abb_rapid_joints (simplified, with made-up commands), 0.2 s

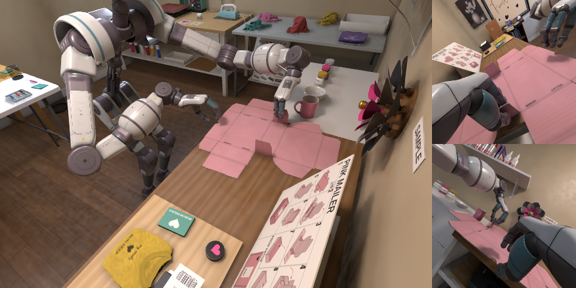R joints 58 42 -68 140 -21 -77 68, 567 -15 41, 55 12 -82, 80 18 57, 40, tips 21 28 153, 30 88 154, 6 88 154. L joints 86 22 -37 66 79 -92 -62, 856 122 59, 1 1 -100, 0 100 1, 8, tips 21 -42 153, 30 -69 155, 6 -72 155. Torso joints 434. Base. Camera 1052 -806 698, -38 64 -67, 88 47 -6
T_ROB_R: MoveAbsJ [57.6,42.3,-67.9,139.9,-21.2,-76.6,68.3], v10, fine, tool0;
T_ROB_R: g_MoveTo 40.0;
T_ROB_R: Set_thumb [21.3,27.7,153.2];
T_ROB_R: Set_index [29.7,87.7,154.5];
T_ROB_R: Set_middle [5.7,88.4,154.4];
T_ROB_L: MoveAbsJ [85.5,22.5,-37.5,66.2,78.7,-91.6,-62.2], v10, fine, tool0;
T_ROB_L: g_MoveTo 7.8;
T_ROB_L: Set_thumb [21.3,-42.1,153.3];
T_ROB_L: Set_index [29.9,-68.8,155.3];
T_ROB_L: Set_middle [5.6,-71.9,154.7];
Set_torso [434.4];
Set_base [0.0,0.0,0.0];

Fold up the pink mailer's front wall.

T_ROB_R: MoveAbsJ [57.4,42.2,-68.0,139.7,-21.4,-76.4,68.4], v20, fine, tool0;
T_ROB_R: g_MoveTo 40.1;
T_ROB_R: Set_thumb [21.2,27.5,153.2];
T_ROB_R: Set_index [30.2,87.6,154.5];
T_ROB_R: Set_middle [5.7,88.1,154.4];
T_ROB_L: g_MoveTo 0.0;
T_ROB_L: Set_thumb [21.3,-47.1,153.3];
T_ROB_L: Set_index [29.8,-64.0,155.2];
T_ROB_L: Set_middle [5.7,-65.9,154.7];
Set_base [0.1,0.0,0.0];
